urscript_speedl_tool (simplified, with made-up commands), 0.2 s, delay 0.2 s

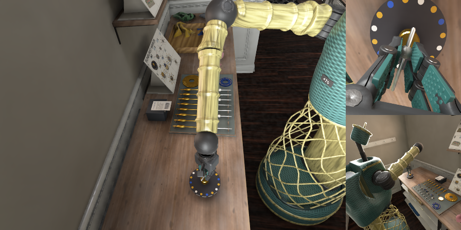R 39 861 436, 1 100 1, -75 0 66, 15. Camera 966, -9 73 67, 99 13 0

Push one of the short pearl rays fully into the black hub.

speedl(in_tool([0.230, 0.006, 0.015, 0.00, 0.00, 0.00]), a=5)
rq_move(255)
